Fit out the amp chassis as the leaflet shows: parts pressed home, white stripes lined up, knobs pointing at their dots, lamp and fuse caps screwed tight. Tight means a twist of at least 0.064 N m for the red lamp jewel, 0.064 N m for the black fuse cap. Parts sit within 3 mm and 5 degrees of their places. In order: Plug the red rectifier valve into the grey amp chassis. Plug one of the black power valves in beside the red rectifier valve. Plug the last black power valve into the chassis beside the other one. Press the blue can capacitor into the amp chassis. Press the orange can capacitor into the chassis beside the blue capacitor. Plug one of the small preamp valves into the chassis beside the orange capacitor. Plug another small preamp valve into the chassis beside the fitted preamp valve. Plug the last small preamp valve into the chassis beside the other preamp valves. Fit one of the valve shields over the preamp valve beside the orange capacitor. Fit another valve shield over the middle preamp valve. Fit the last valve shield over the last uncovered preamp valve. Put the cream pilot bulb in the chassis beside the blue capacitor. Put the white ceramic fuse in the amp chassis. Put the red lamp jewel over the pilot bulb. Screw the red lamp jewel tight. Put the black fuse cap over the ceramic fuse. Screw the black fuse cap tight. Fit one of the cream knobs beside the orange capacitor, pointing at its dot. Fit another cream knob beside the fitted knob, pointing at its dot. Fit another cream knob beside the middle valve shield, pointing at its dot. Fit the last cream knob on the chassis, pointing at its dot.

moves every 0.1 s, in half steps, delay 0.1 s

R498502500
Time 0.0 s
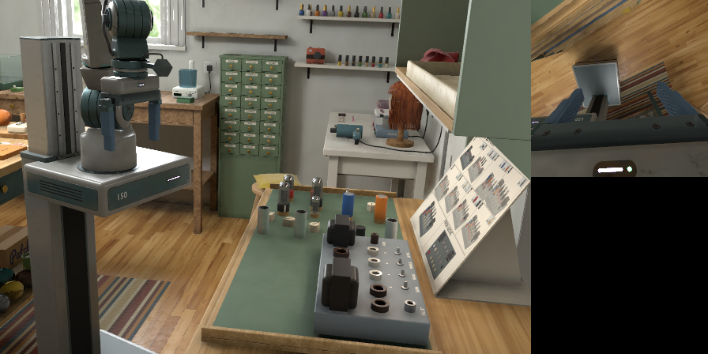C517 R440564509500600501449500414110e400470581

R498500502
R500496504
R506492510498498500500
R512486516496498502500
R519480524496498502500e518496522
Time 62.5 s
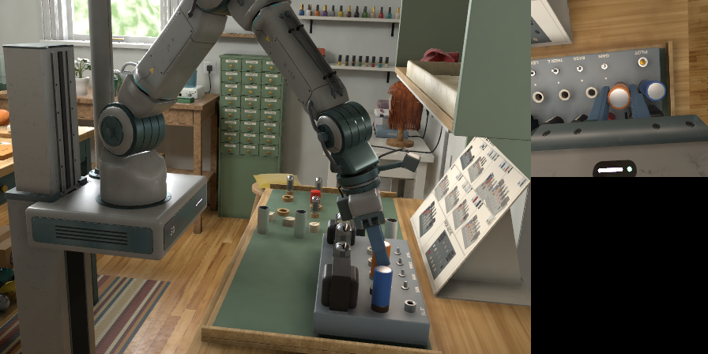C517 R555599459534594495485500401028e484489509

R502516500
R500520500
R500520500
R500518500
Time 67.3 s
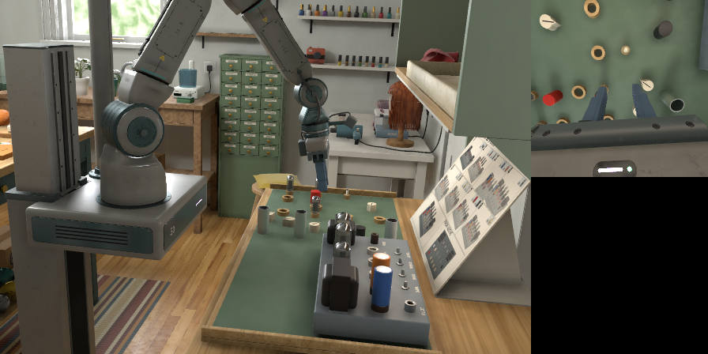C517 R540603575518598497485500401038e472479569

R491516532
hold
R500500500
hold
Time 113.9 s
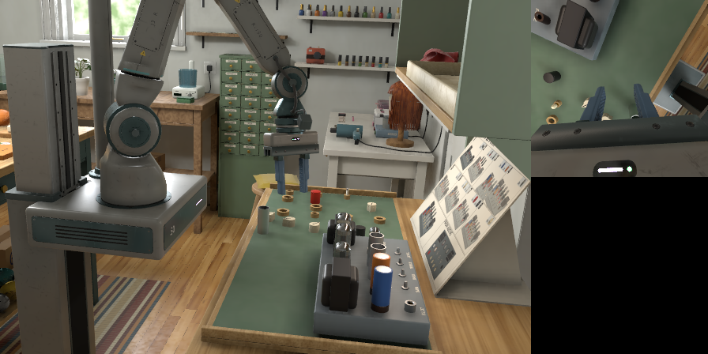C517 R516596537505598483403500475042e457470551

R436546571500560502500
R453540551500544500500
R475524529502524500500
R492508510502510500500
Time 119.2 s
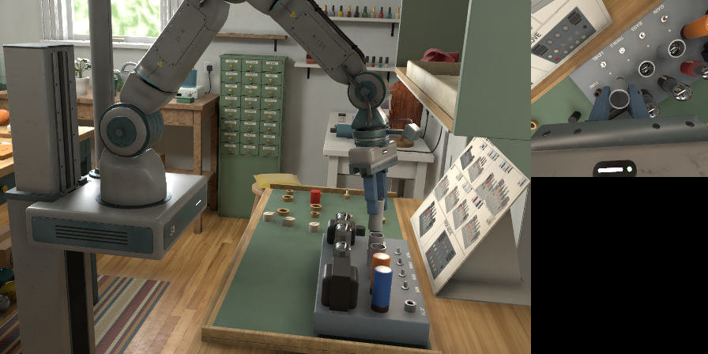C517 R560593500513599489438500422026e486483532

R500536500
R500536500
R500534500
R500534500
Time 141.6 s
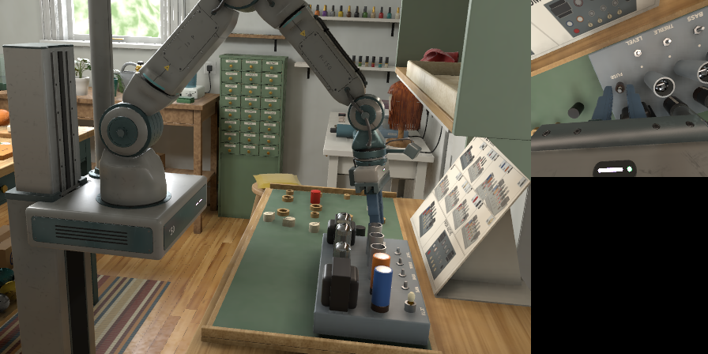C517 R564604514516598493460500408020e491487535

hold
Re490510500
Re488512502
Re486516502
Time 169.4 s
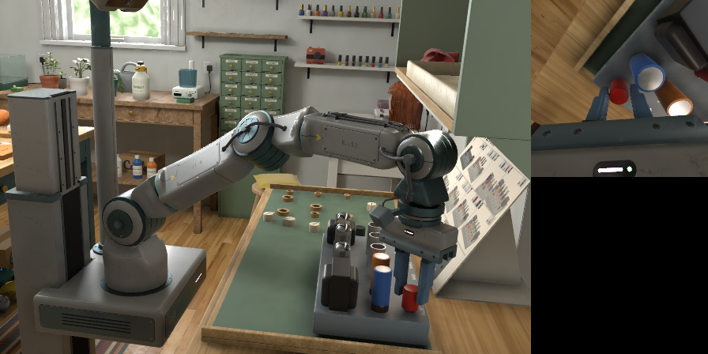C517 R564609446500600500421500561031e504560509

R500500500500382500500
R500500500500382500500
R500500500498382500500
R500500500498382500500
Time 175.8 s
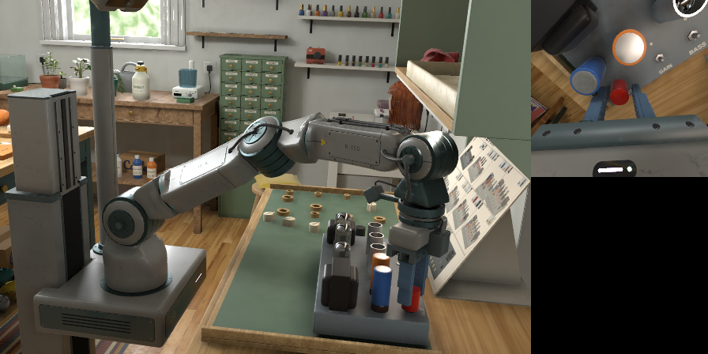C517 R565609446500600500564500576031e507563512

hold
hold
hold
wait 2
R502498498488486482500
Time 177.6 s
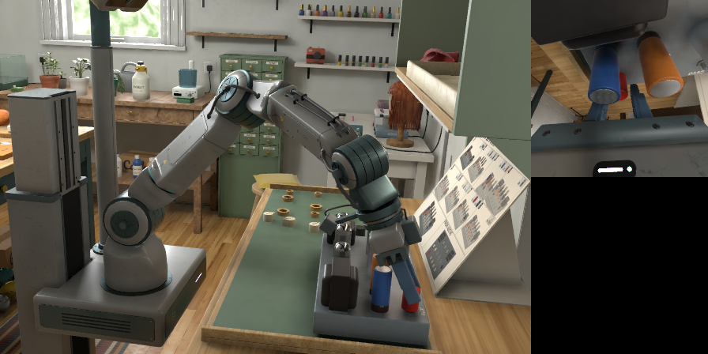C517 R566608446536593495513500599031e497547520

R492506502491406554500
R492506500487404544500
R494502502489404524500
R500502500494404510500
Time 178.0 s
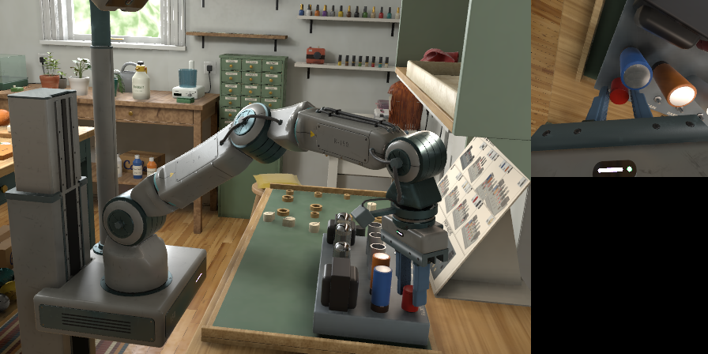C517 R564609446502600501448501586031e503559509

R498500498498404502500
R500498500500404500500
R500500500500404500500e496498496
R500500500500404500500
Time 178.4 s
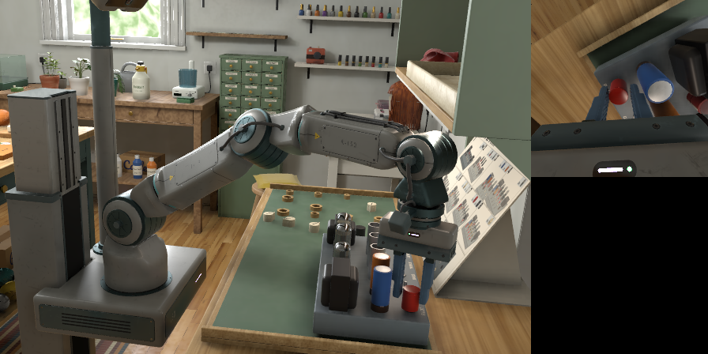C517 R564609446500600500406500534031e502558508

R500500502500404500500
R500498500500404500500
R500500500500402500500
R500500500500410500496
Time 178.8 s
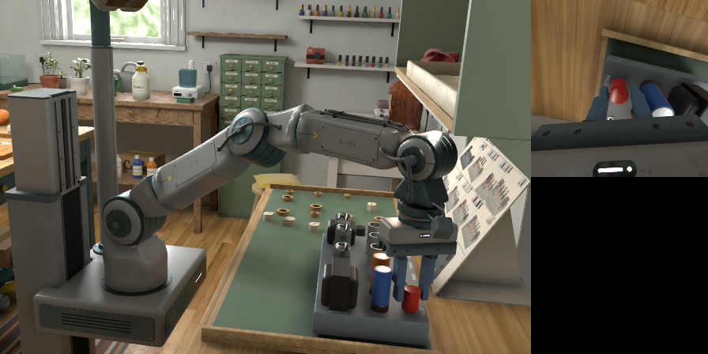C517 R564609446500600500406500466031e501558506

R500500500500442500500
R500500500500476500496
hold
R500502500500504498500
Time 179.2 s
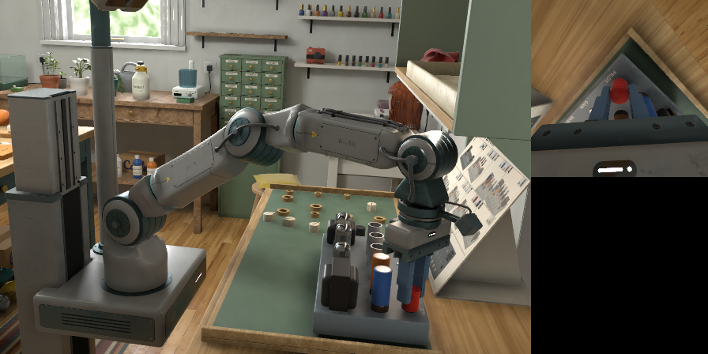C517 R564609446500600500423500436026e500557505

R500502500500526500500
R500502500500552500496
R500500500500580500500
R500500500502598500500
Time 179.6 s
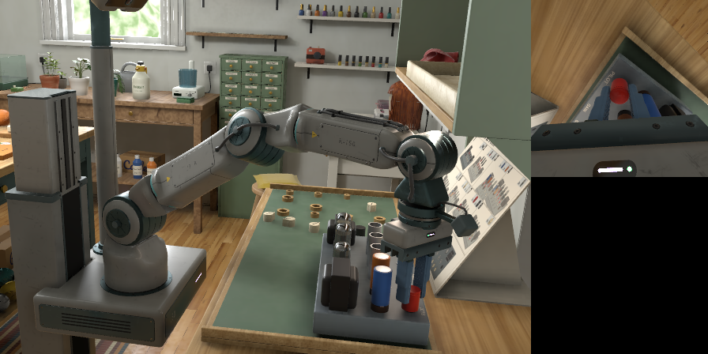C517 R564609446500600500411500455027e501557506

R500500500502606498500
R500500500500608500500
R500500500500608500500
R498500498502608500500e512512508
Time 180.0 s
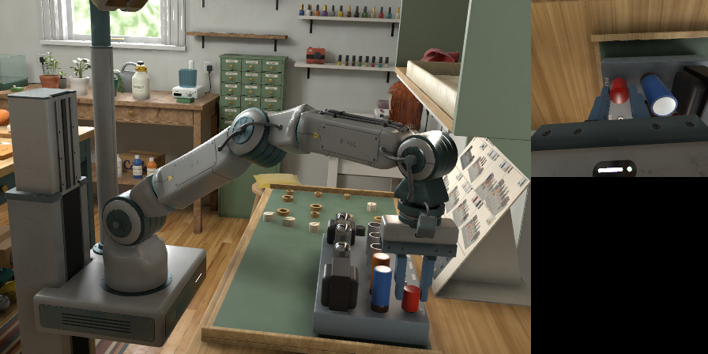C517 R565609446499600500404499527027e502559508

R498500498502608498500
R498500498500610500500
R496500500500608500500
R496500500500608500500
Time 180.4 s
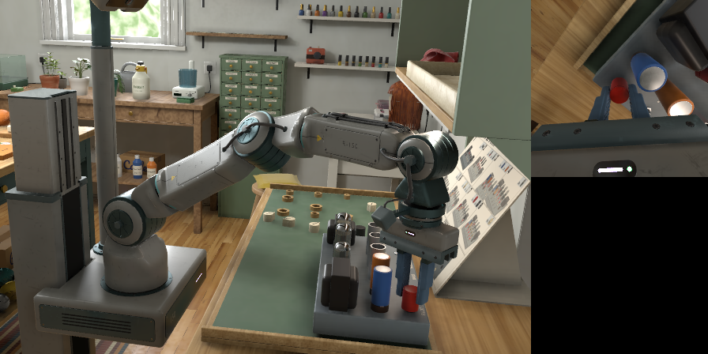C517 R565609446500600500449500586027e504560509

R498500500500608500500
R498500502502604500500
R500500502502580500500
R500500500502552500500
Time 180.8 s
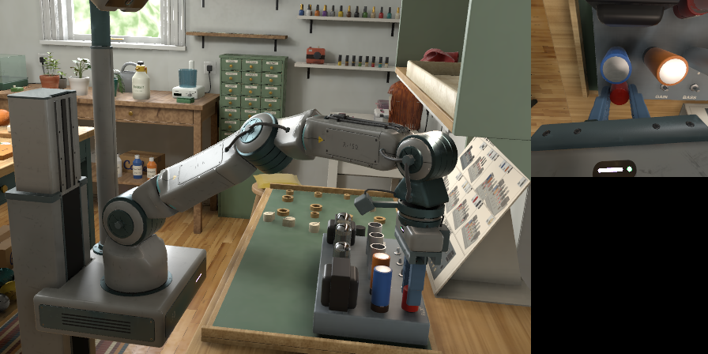C517 R564609446500600500519500598027e506561511

R500500500500526500500
hold
hold
R500500500500500500510
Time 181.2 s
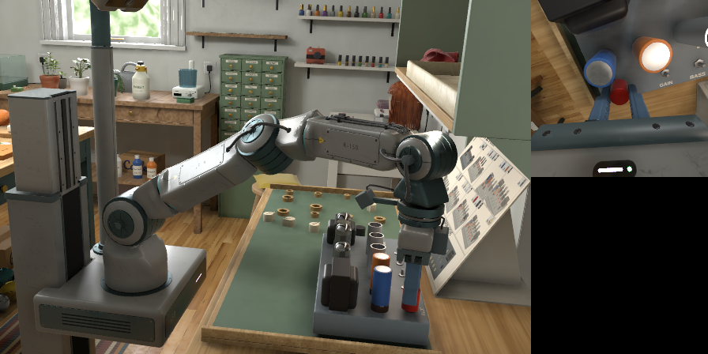C517 R564609446500600500535500594026e506562511

R500500500500500500505
hold
hold
hold
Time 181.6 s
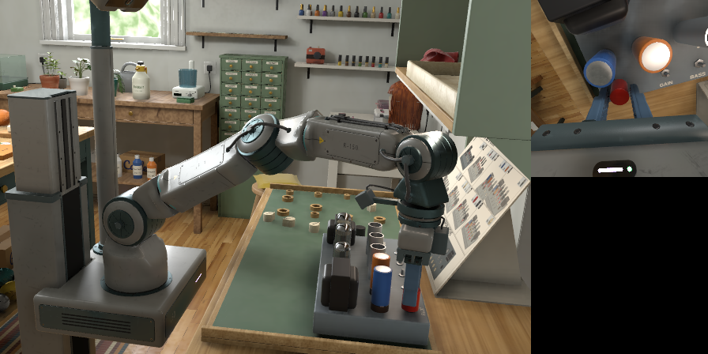C517 R564609446500600500535500594031e506562511

hold
R500500500500474500500
R500500500500444500500
R498500500500416500500
R498500500500400500500
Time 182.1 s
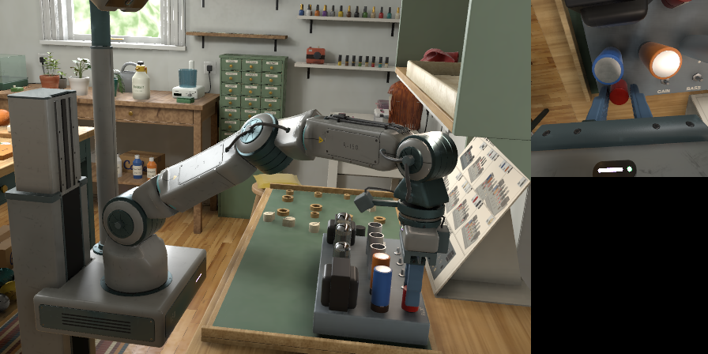C517 R564609446500600500501500600031e505561510

R500500500498390500500e496496496
R500500500498388500500
R500500502498388500500
R500498500500390500500
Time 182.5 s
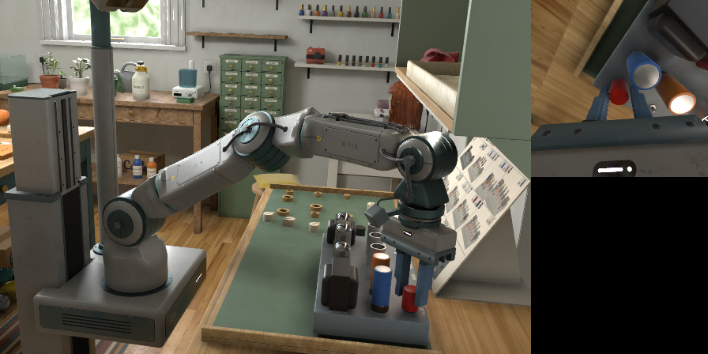C517 R564609446500600500430500571031e503559509

R500498500500390500500
R500500500500388500500
R498500500498388500500
R500500500498388500500
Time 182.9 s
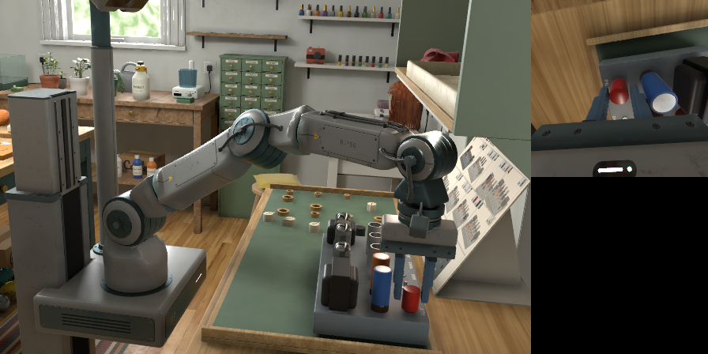C517 R564609446500600500400500500031e501558507

R500500502500390500500
R500500500500396500496
R500500500500432500500
hold
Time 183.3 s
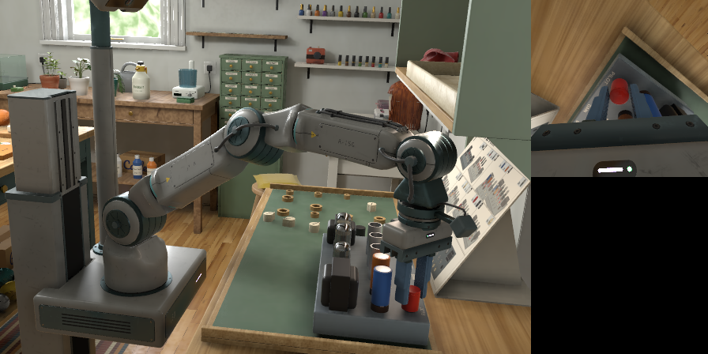C517 R564609446500600501422501437027e499557505

R500500500500496500496
hold
R500500500500500500496
R500500500500504500500
R500500500500526500500
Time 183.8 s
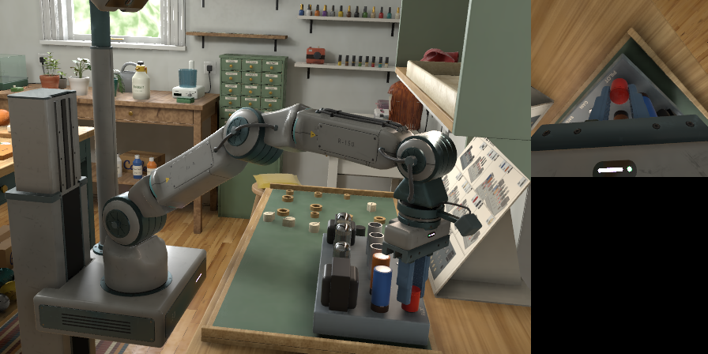C517 R564609446500600501423500436026e499557505

R500500500500552500500e510504510
R500500500500580500500
R500500500500598500500
R500500500502606500500
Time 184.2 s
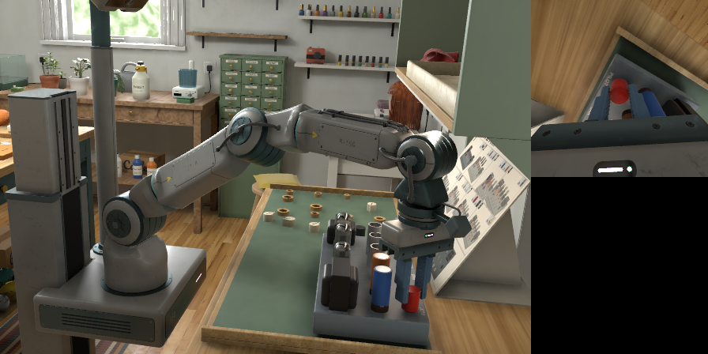C517 R564609446500600500404500472027e501558507

R500500500502608500500
R500500500502608500500
R498500500500608498500
R498500500500608500500
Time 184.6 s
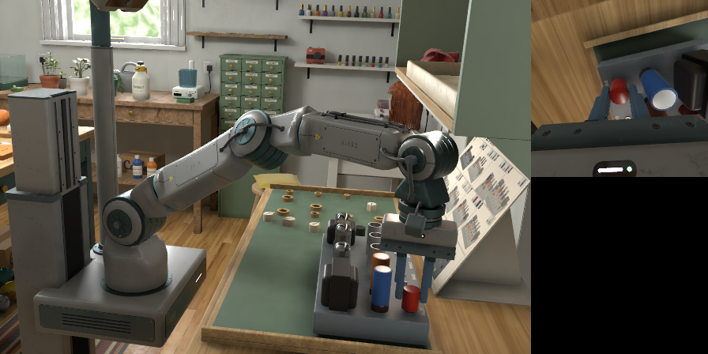C517 R565609446500600501411500545026e503559508

R498500500500608500500
R498500500502608500500
R496500500500608500500
R496500500502608500500
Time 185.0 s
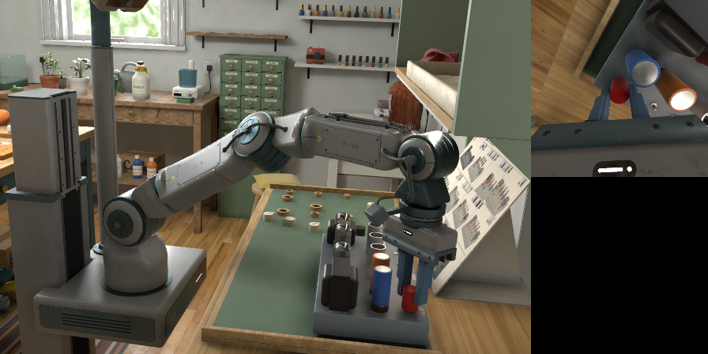C517 R565609446500600500466500594027e504561509

R496500500500604500500e512510512
R498500502500580500500
R498500502500552502500
R500500502502526500500
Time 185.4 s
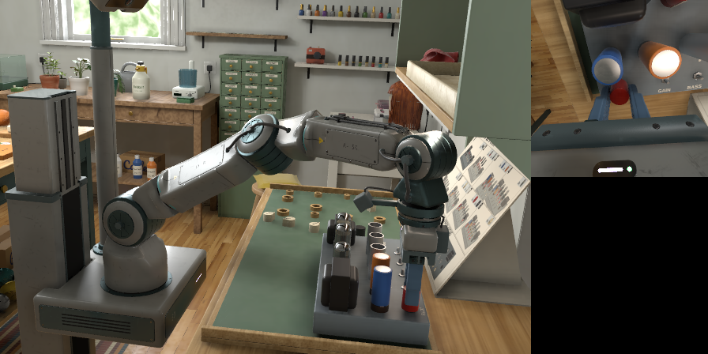C517 R564609446500600500528500596027e506562511

hold
R500500500
hold
R500500500500500500510
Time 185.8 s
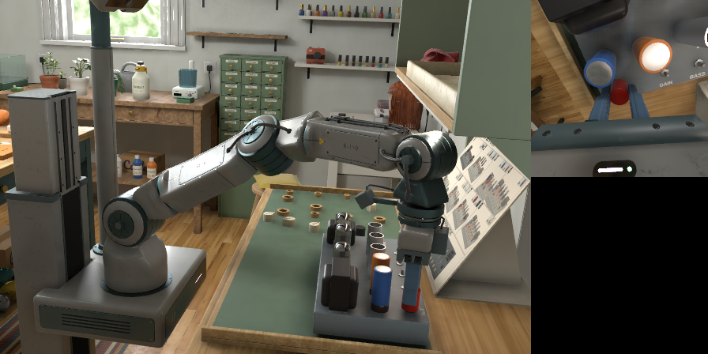C517 R564609446500600500535500594026e506562511

R500500500500500500505
hold
R498500500
hold
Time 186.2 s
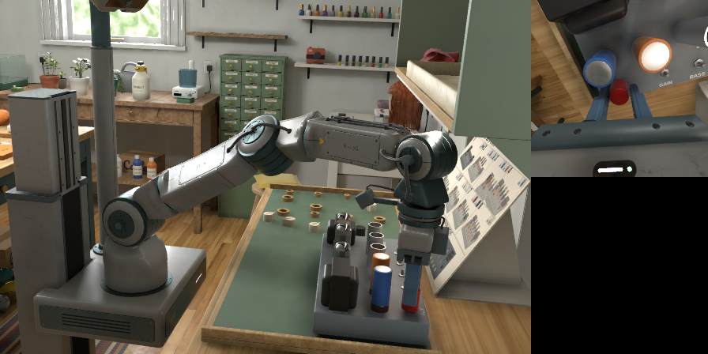C517 R564609446500600500535500594031e506562511

hold
hold
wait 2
R500500500500474500500
R500500500500444500500
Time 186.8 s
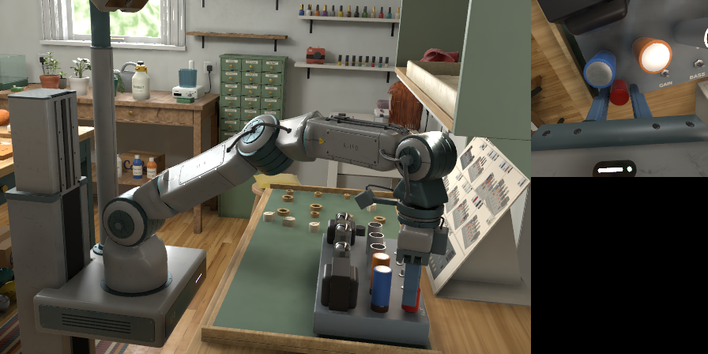C517 R564609446500600500529499596031e506562511

R500500500498416500500
R500500500498400500500
R500500500500390500500
R500500500500388500500
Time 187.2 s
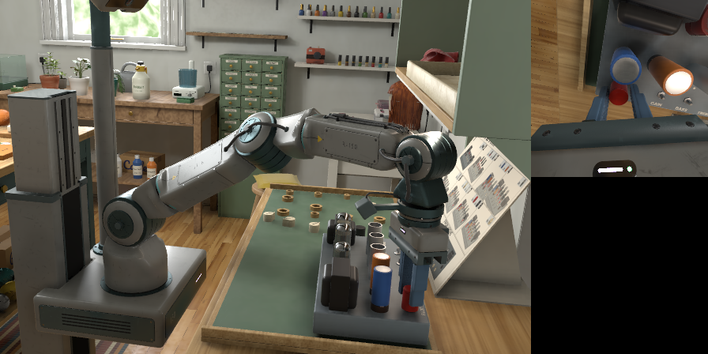C517 R564609446500600500463500593031e504560509

R500498500500388500500
R500498502498390500500
R500500500498390500500
R500500500500388500500e496496496
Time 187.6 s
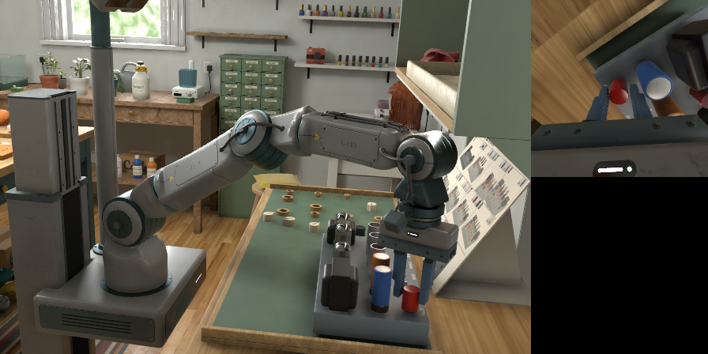C517 R564609446500600500408500539031e502559508

R500500498500388500500
R500500500498390500500
R500500502498390500500
R498498502500396500496
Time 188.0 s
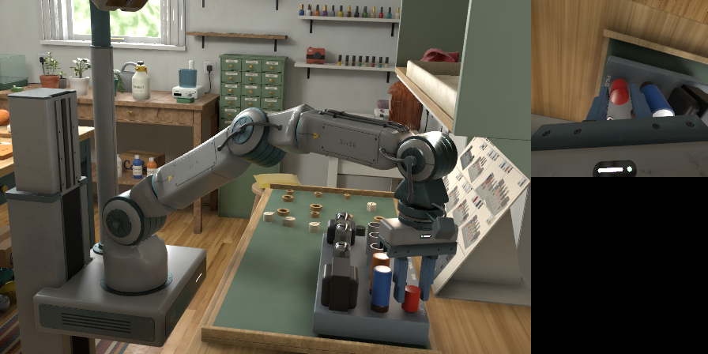C517 R564609446500600500408500462031e501557507

R500500498500432500500
R500500498500472500496
R500500500
R500500500500504500496
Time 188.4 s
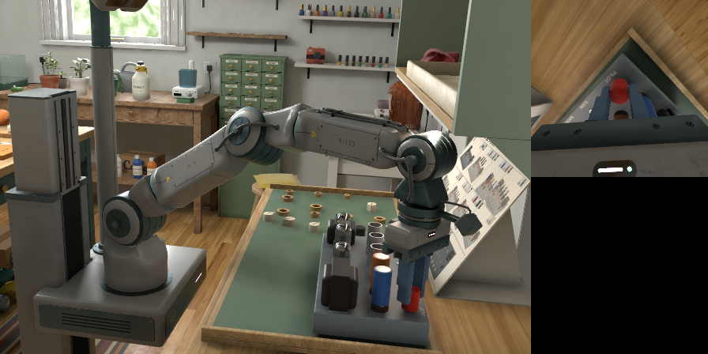C517 R564609446500600500423500436026e500557506

R500500500500526500500
R500500500500552500500
R500500500500580500500
R500500500502598500500
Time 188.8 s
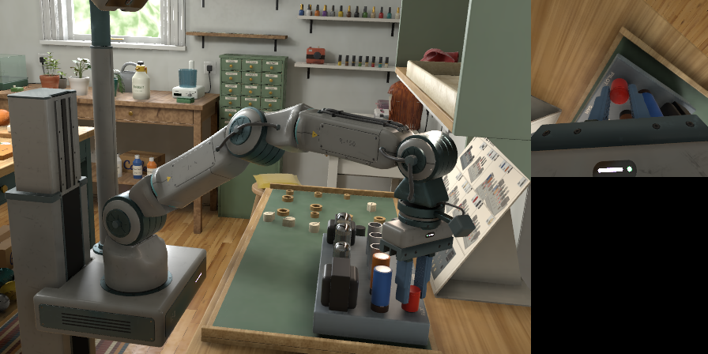C517 R564609446500600500407500463027e501557507

R500500500502606498500
R500500500502608500500
R500500500500608500500
R500500500500608500500
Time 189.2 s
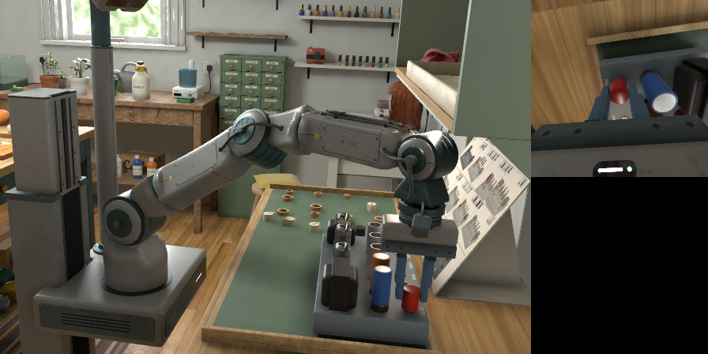C517 R565609446500600500407500536027e502559508

R498500500500608500500e510508514
R498500500502608500500
R498500500502608500500
R498500500500608500500
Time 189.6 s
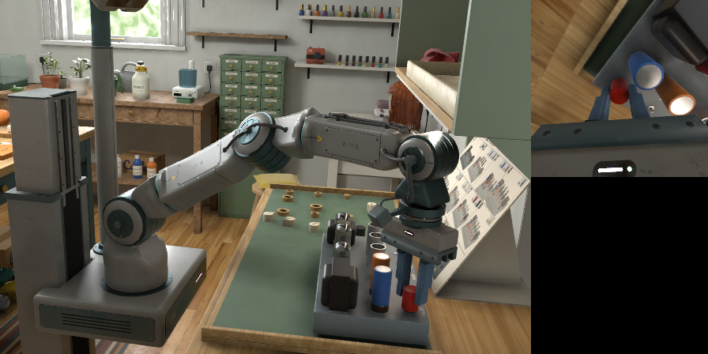C517 R565609446500600501457499590027e504561509

R498500500500608500500
R498502502500604500500
R500502500500580500500
R500500500502552500500
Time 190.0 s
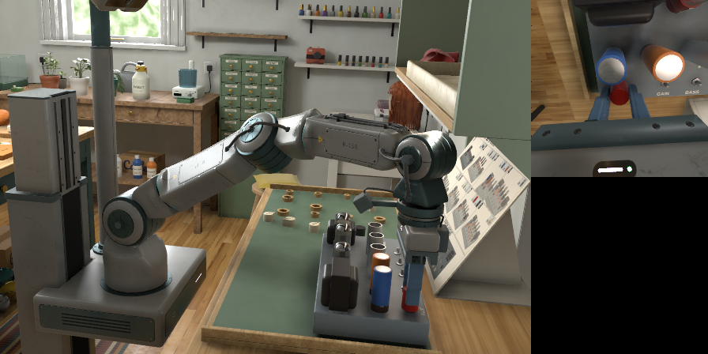C517 R564609446500600500524500597027e506561511

R500500500500526500500
hold
hold
R500500500500500500510
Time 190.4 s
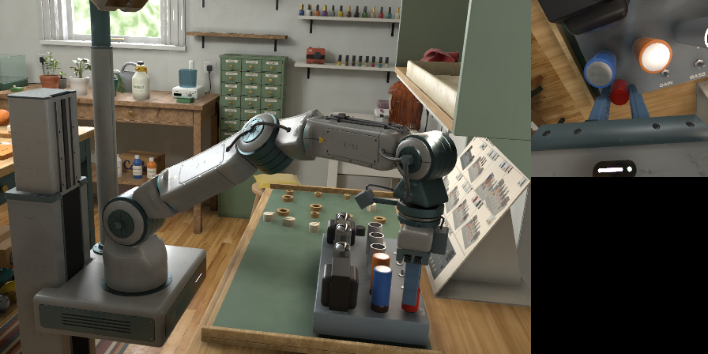C517 R564609446500600500535500594026e506561511

R500500500500500500505
hold
hold
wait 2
R500500500500500500493
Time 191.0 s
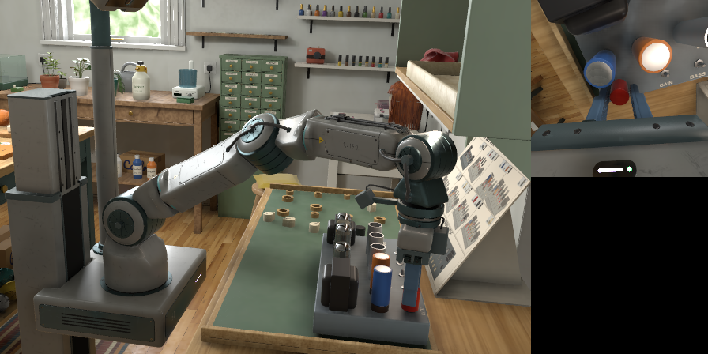C517 R564609446500600500535500594031e506561511

hold
R500500500500500500493
hold
R500500502500500500493
R500498500500500500504
hold
R500496500
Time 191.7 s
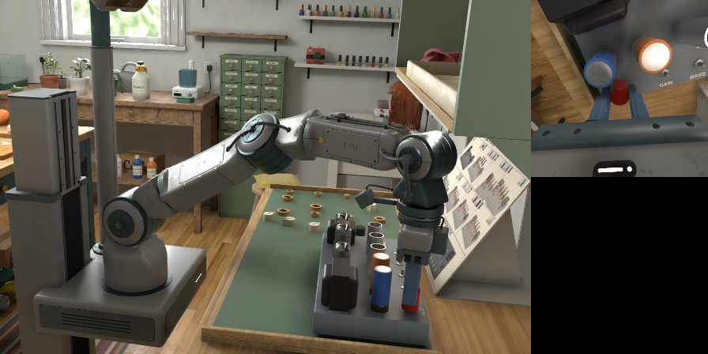C517 R564609446500600500535500594026e506562511

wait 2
R500498500500506500500
R500500500500514500500
R500500500500520500500
R500500502500522500500
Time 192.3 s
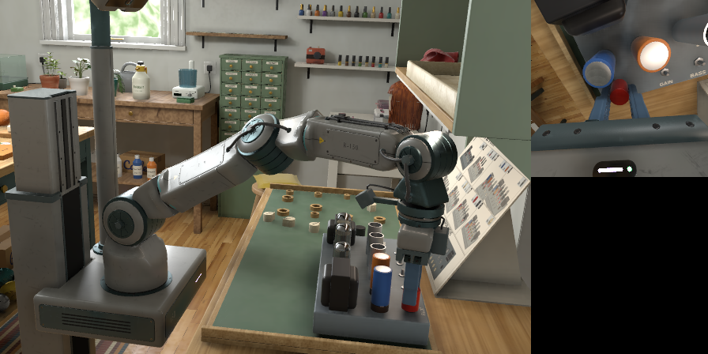C517 R564609446500600500540500592026e506562511

hold
R498500502
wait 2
R498500502502504500510
R498500502502504500505
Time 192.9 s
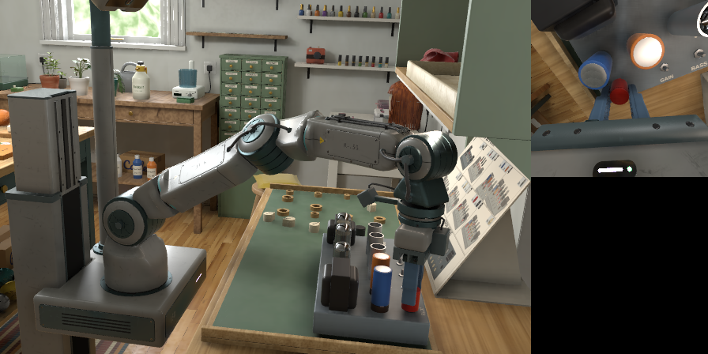C517 R565609446500600500546500589026e506562511

hold
hold
hold
R500500500
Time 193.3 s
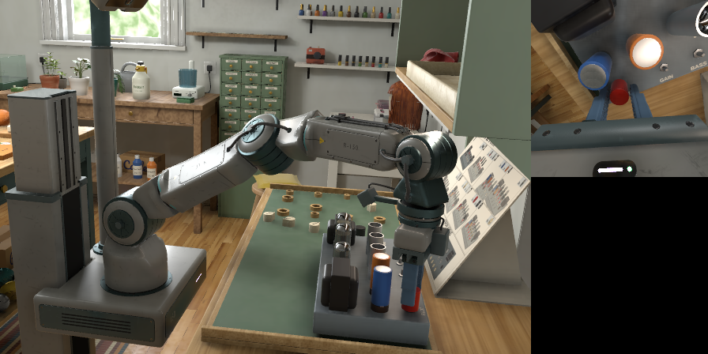C517 R564609446500600500547500588031e506562511

hold
hold
R502498498492486480500e489464542
R506496498481470458500
R506490502477458439500
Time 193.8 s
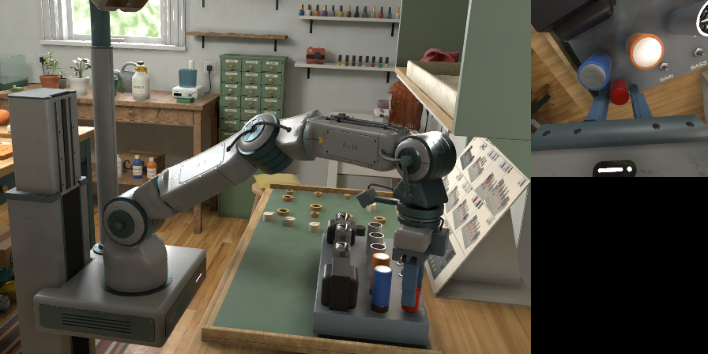C517 R565609445509600497541499591031e503555518

R508490500478452428500
R504492500485464446500
R500494500491484474500
hold
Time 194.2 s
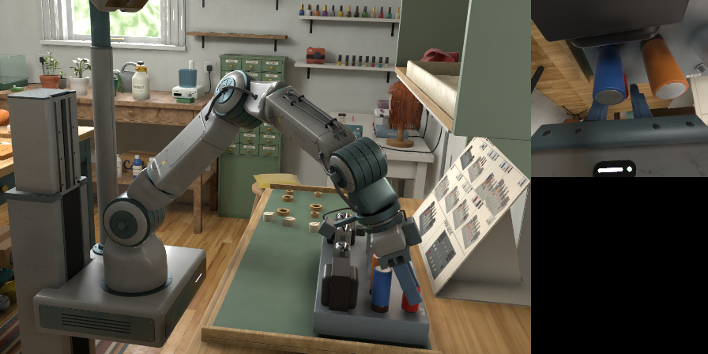C517 R566607445549587493515500599031e490540523

hold
R498468500
R498440506
R493422532
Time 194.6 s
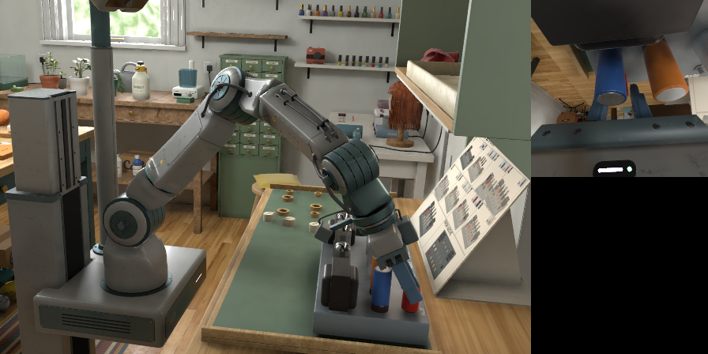C517 R566603446550587493515500599031e489539524

R485430564
R478448595
R472468609500496502500
R473484617500478506500
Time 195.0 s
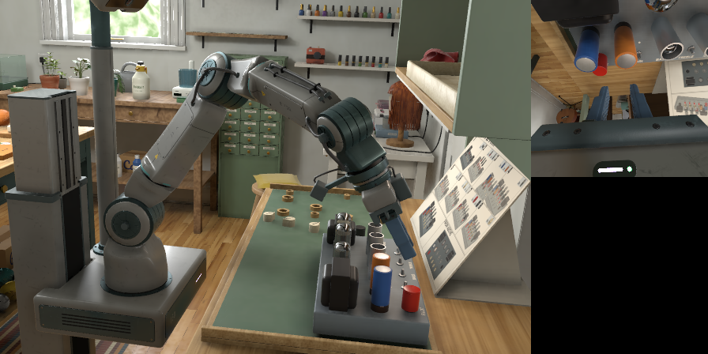C517 R563591460550586493514500599031e478530535

R475490619500456512500
R477494617498430518500
R479496617496410522509
R481496614493400524500e508502508
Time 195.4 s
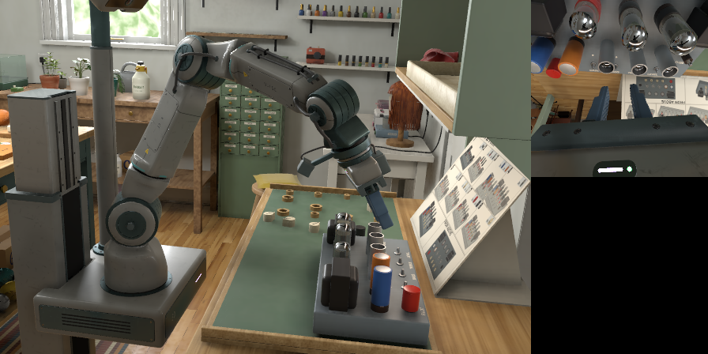C517 R558589484542591508478501598031e469525539

R485494612488398522500e516506516
R491494612484398520500
R496494608480398516500
R502494606478398512500
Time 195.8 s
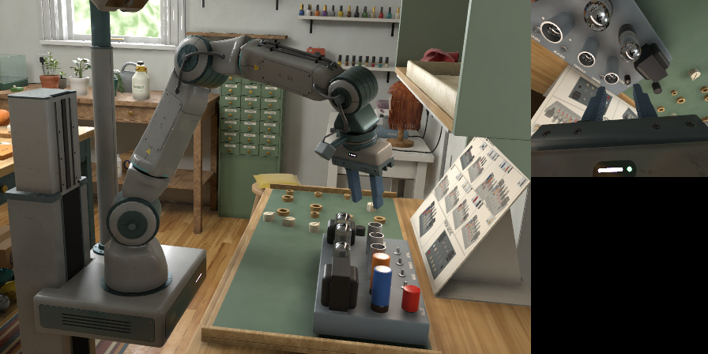C517 R555587507516597520420501559040e471526543

R506496604476398509500
R512502600476398505500
R516514598476400501500
R516538590476400495500
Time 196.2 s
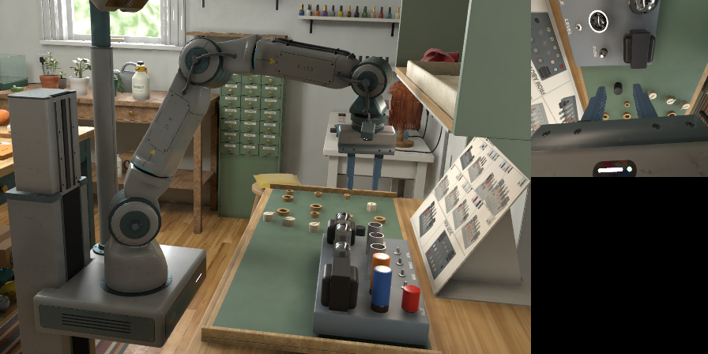C517 R557587528500600509400501490040e472527549

R516560578478400490500
R513580556480400486500
R513590536482404482500
R508584520488422484500
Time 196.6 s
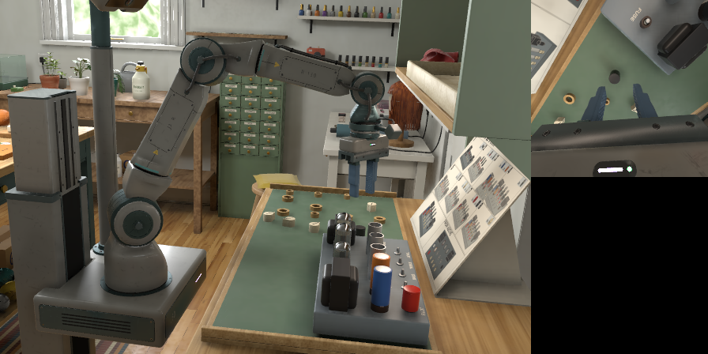C517 R560601542506600494431500427040e469526553

R504566510492444488500
R502538502496470492500
R500512500500490496500
hold
